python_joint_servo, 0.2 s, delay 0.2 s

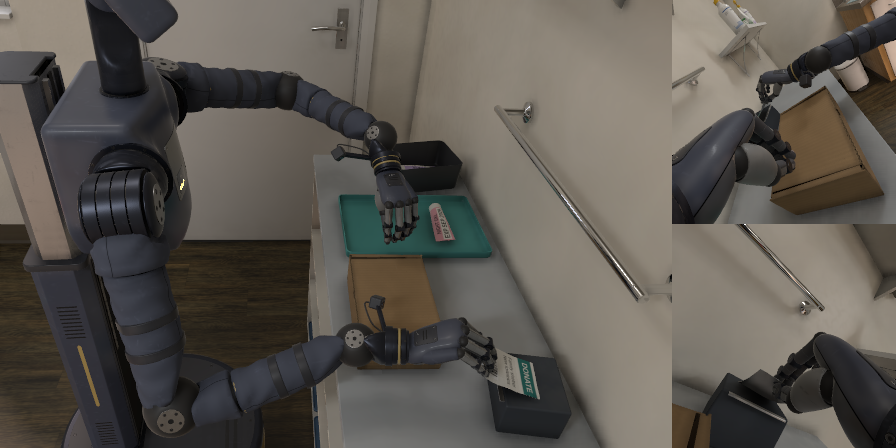R joints 6 23 -5 103 -44 -25 67, 639 -347 904, 84 -18 -51, 49 -14 86, 0, tips 15 40 124, 20 51 126, 4 51 125, -12 49 120, -28 49 109. L joints 75 32 -82 89 113 -42 -44, 540 -32 920, 4 -34 -94, -9 93 -34, 0, tips 15 -41 124, 21 -51 126, 4 -50 125, -13 -51 122, -27 -53 109. Torso joints 642. Base. Camera 258 -911 1611, 15 79 -59, 99 -14 6
right.servo_j([0.104, 0.409, -0.079, 1.803, -0.777, -0.429, 1.163])
right.gripper.move(0.000)
right.move_thumb(0.015, 0.040, 0.124)
right.move_index(0.020, 0.051, 0.126)
right.move_middle(0.004, 0.051, 0.125)
right.move_ring(-0.012, 0.049, 0.120)
right.move_little(-0.028, 0.049, 0.109)
left.servo_j([1.311, 0.554, -1.425, 1.557, 1.977, -0.737, -0.776])
left.gripper.move(0.000)
left.move_thumb(0.015, -0.041, 0.124)
left.move_index(0.021, -0.051, 0.126)
left.move_middle(0.004, -0.050, 0.125)
left.move_ring(-0.013, -0.051, 0.122)
left.move_little(-0.027, -0.053, 0.109)
torso.move(0.642)
base.move(0.000, 0.000, 0.000)

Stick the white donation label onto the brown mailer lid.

right.servo_j([0.104, 0.433, -0.071, 1.902, -0.803, -0.457, 1.143])
right.move_thumb(0.017, 0.049, 0.120)
right.move_index(0.020, 0.046, 0.124)
right.move_middle(0.004, 0.048, 0.124)
right.move_ring(-0.012, 0.048, 0.121)
left.move_thumb(0.016, -0.044, 0.123)
left.move_index(0.021, -0.048, 0.124)
left.move_middle(0.004, -0.049, 0.125)
left.move_ring(-0.013, -0.052, 0.122)
